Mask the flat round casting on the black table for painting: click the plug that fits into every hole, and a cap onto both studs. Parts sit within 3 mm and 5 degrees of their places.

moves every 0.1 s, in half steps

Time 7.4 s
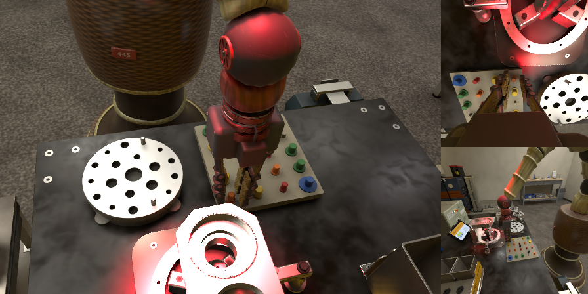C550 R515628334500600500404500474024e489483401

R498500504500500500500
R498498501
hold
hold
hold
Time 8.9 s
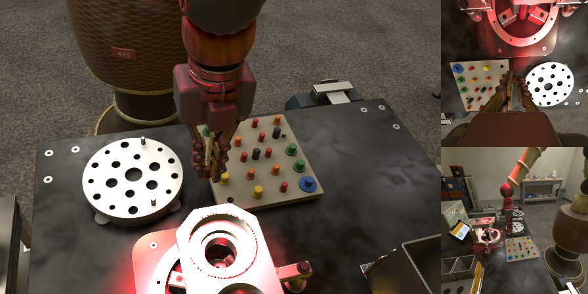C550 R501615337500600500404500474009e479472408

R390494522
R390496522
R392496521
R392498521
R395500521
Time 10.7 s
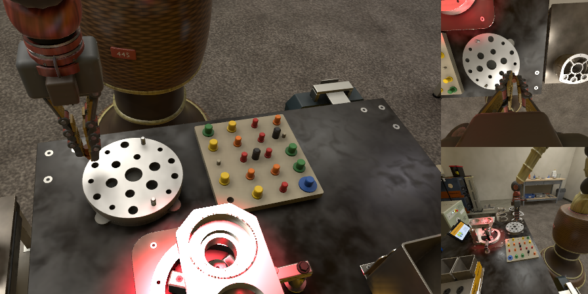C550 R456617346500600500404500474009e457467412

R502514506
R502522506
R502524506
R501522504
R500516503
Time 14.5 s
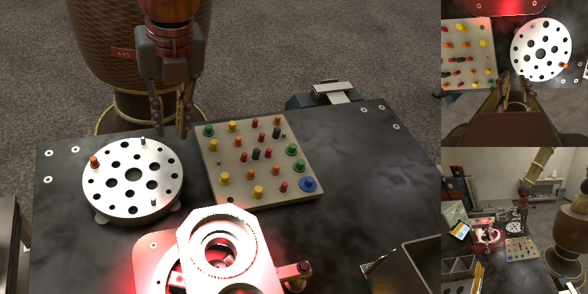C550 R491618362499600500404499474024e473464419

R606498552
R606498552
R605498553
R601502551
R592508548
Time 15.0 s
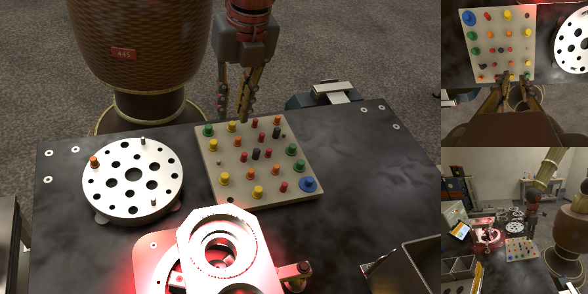C550 R517619374499600500404499473024e487464426

R575516536
R553520526
R529516515
R511508509
R503502503
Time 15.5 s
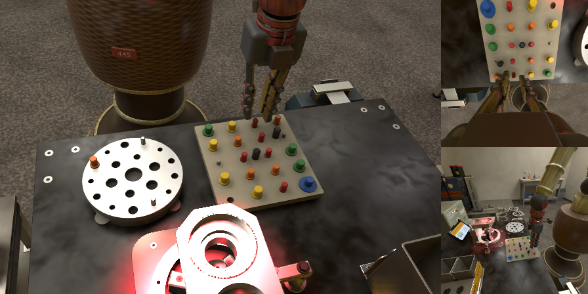C550 R527623379499600500404499473024e494467426

hold
hold
R498496501
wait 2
R498504501
R500512500
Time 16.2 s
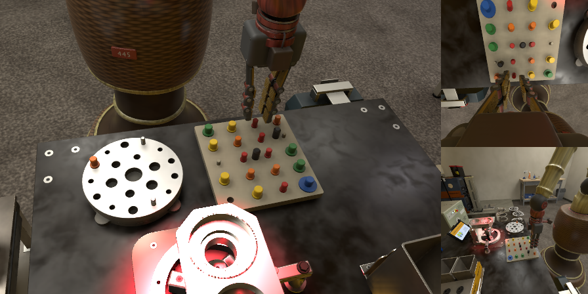C550 R527624379500600500404500473024e495467426

R500512500
R500506500
R498506501
R498512504
R498512504
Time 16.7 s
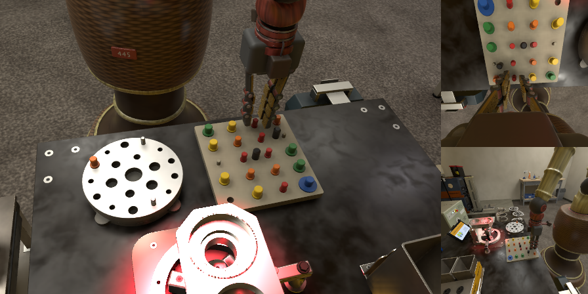C550 R527628379500600500404500473024e496470424

R498510501500500500476
R498504501
R498502501
hold
hold
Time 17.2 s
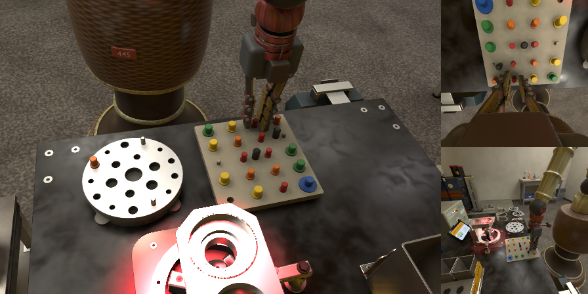C550 R527629379500600500404500473016e497471423

hold
hold
hold
hold
hold
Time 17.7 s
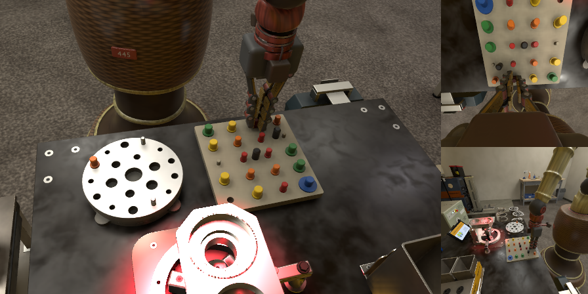C550 R527629379500600500404500473008e497471423

R498478501
R498456501
R494434500
R483430496500500500500
R461442478
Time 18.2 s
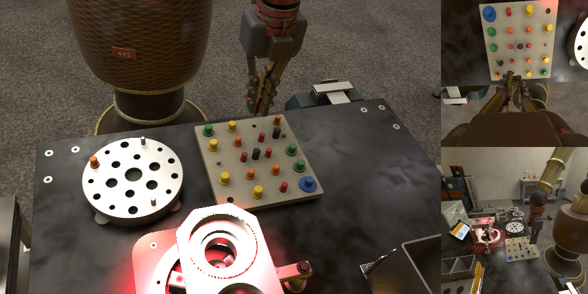C550 R525617378500600500404500473008e492464428

R435464463
R416484453
R408492447
R405496446
R404498448
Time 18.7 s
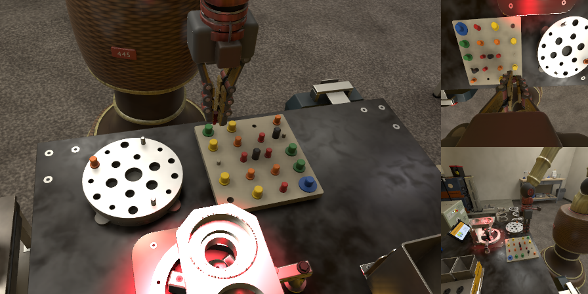C550 R504614365501600501404501473008e481462424

R402498446
R402496446
R402496446
R402498446
R402498446
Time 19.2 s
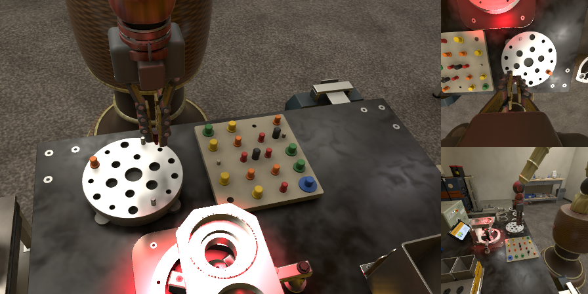C550 R482614353501600501404501473008e469464417

R404498448
R408500450
R413504453
R431506461
R450508474
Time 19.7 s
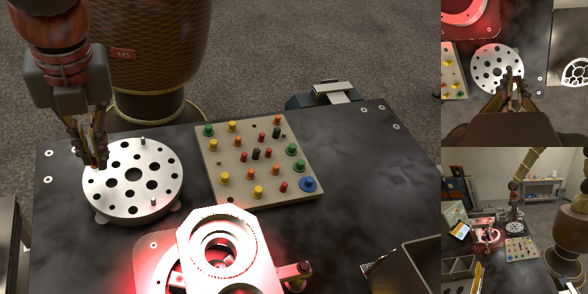C550 R459616340501600501404501474008e459468410

R473506486
R488504495
hold
hold
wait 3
R498504501
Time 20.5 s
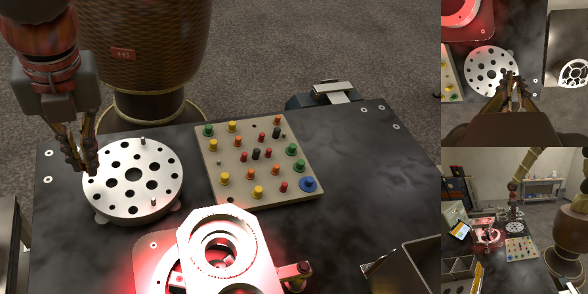C550 R457617338500600500404500473008e457470408

R497514503
R497522503
R498524501
R500520503
R500516503
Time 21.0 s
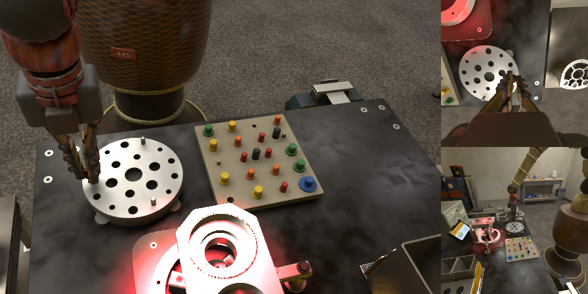C550 R457622338500600500404500473008e457473405

R500510503
R498510501
R498510501
R498510501
R498506501
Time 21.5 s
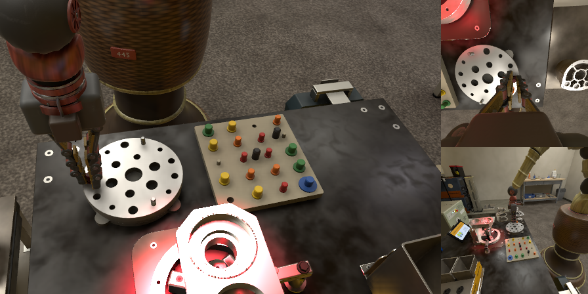C550 R457625338500600500404500473008e457475404

R498506501
hold
hold
R498498501
R498492501
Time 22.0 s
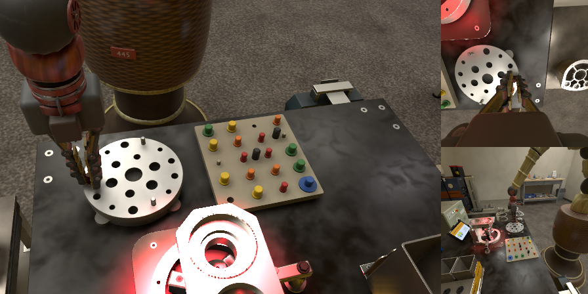C550 R457625338500600500404500473008e457475403

hold
R498490501
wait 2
R498492501499500498510
R498492501499500498509
hold
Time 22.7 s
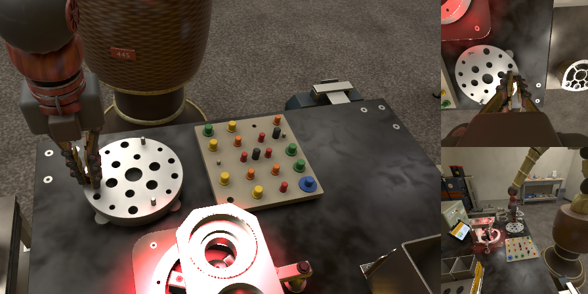C550 R457625338501600500404500474008e457475404

hold
hold
R498500504
hold
hold
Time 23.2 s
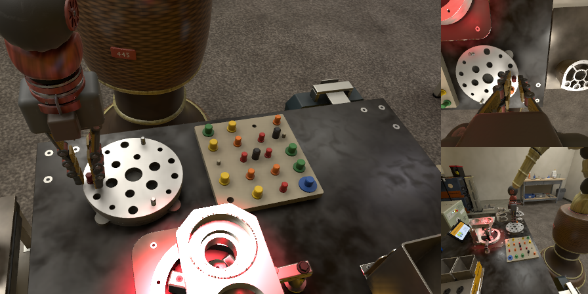C550 R457625338500600500404500473017e457474404

hold
R500486503
R500474503500500500508
R510466502
R522468505
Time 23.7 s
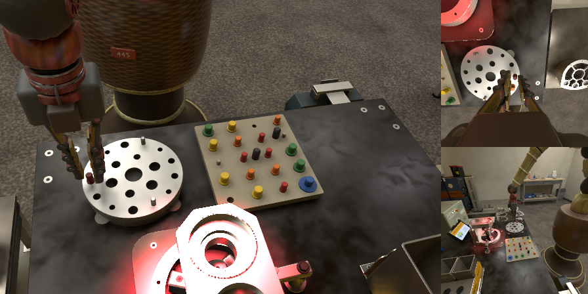C550 R458621338500600500404500473017e458472406

R552476503
R579488504
R599496506
R605498506500500500500
R605496506
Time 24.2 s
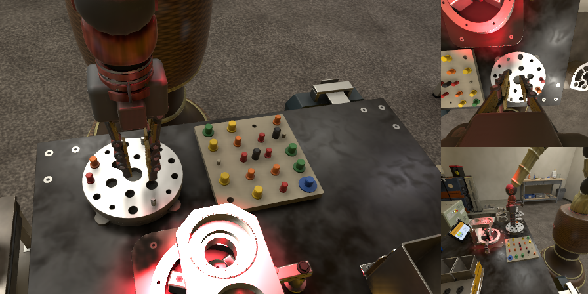C550 R480619339499600500404499473025e468471408

R603496507
R603496507
R605496506
R606496505
R606498508
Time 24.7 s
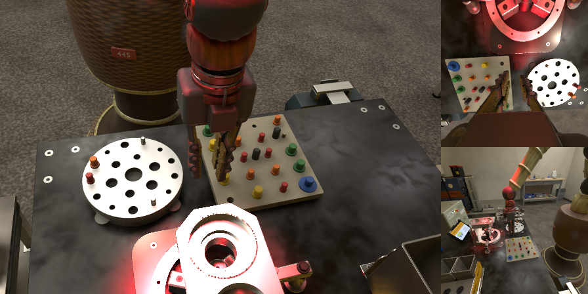C550 R507619340499600500404499474025e482473408

R605496506
R603498507
R602502506
R595506507
R575512505
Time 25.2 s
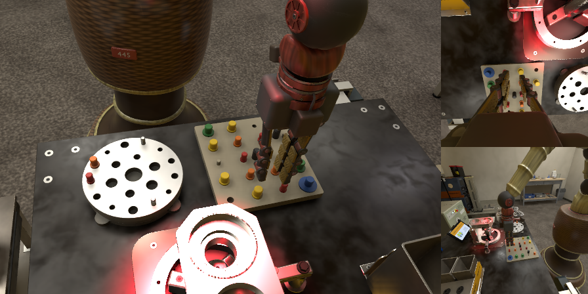C550 R533620341499600500404499473025e496478408

R551516504
R525514502
R510506502
hold
hold
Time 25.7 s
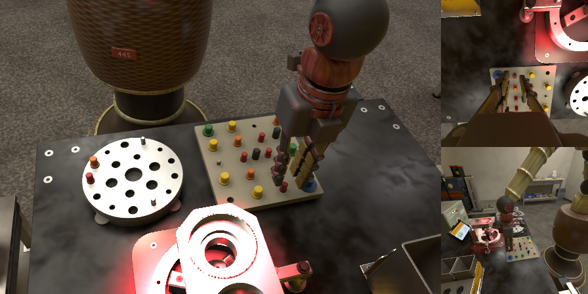C550 R538623341500600500404500473025e500482407

hold
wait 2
R498506501
R496512501
R497512503
R498504501
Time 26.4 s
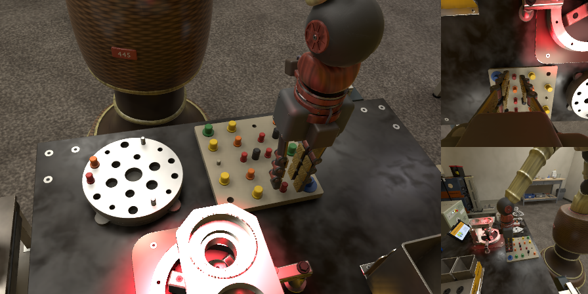C550 R538625341500600500404500473025e500483406

R500506503
R497510503
R497512503
R498510501500500500476
hold
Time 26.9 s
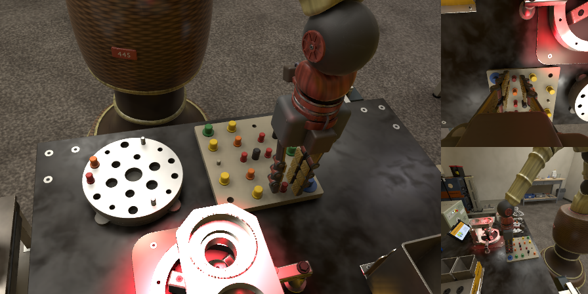C550 R538628341500600500404500473025e501485405

R498502501
hold
hold
hold
hold
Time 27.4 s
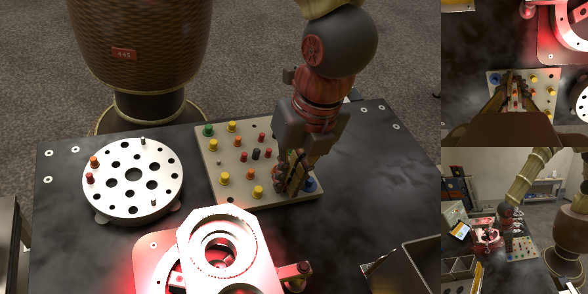C550 R538629341500600500404500473009e501485405

hold
hold
R500476503
R497456503
R491434502
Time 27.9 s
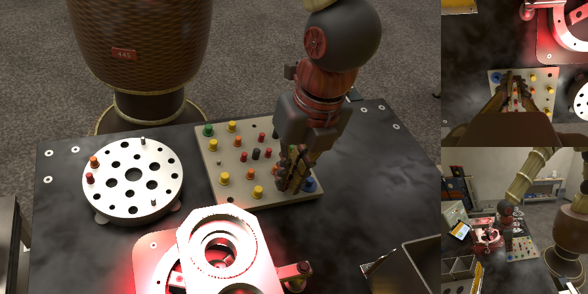C550 R538625341500600500404500473008e500483406

R478430505
R448444510
R416466516
R391486519
R383492520
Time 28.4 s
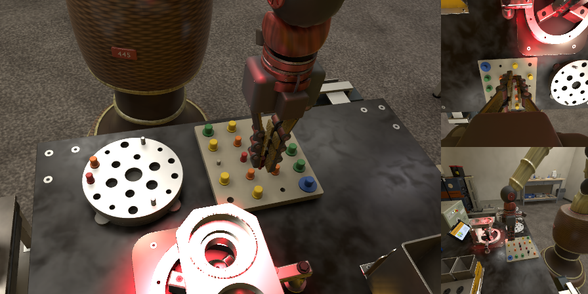C550 R523615343501600500404501473008e490473411

R379496521
R379496521
R379496521
R379496521
R379496521
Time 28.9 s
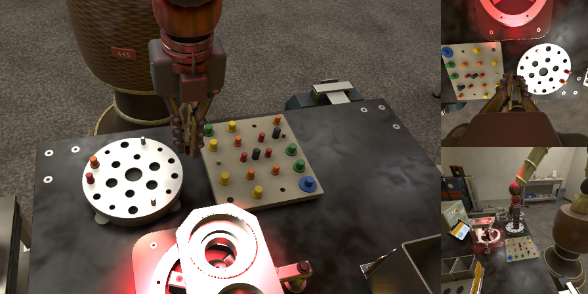C550 R492615349501600500404501473008e474466415

R378496519
R382500521
R391502519
R414506515
R438508510
